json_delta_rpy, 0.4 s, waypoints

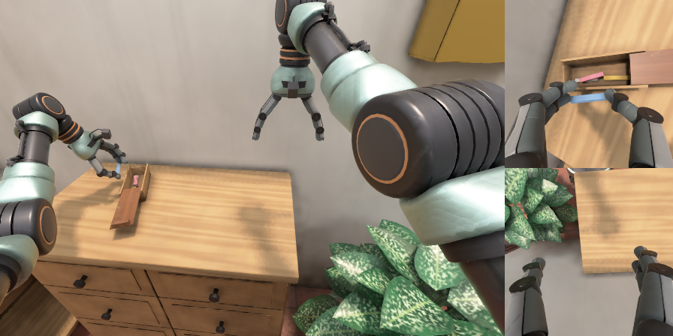R 622 -27 257, 0 0 -100, 0 100 0, 126, tips 0 -75 146, 12 74 147, -12 74 147. L 683 492 88, 35 -30 -89, -93 -26 -28, 45, tips 0 32 145, 12 -25 146, -12 -35 147. Camera 143 11 475, 83 8 -56, 10 -100 0

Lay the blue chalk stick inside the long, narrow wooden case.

{"right": {"position": {"x": 0.1, "y": -0.3, "z": -0.2}}, "left": {"position": {"x": 19.0, "y": -29.0, "z": -19.9}, "rotation": {"roll": -3.4, "pitch": 3.6, "yaw": 4.9}, "grip": 0.24, "thumb": {"thumb_x": 0.0, "thumb_y": -7.3, "thumb_z": -1.4}, "index": {"index_x": 0.0, "index_y": 0.1, "index_z": 0.0}, "middle": {"middle_x": 0.0, "middle_y": 12.0, "middle_z": -1.7}}}
